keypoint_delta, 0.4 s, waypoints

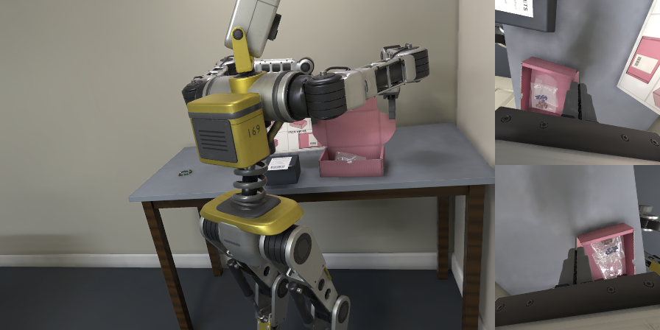R 452 395 1319, -3 100 1, -41 0 -91, 2. L 190 394 1419, 3 100 -2, 29 0 96, 2. Base. Camera 571, -6 35 94, 98 17 0

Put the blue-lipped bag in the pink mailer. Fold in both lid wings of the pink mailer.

R479500477509500493496500517 L502500469487500501512500511 B500500500
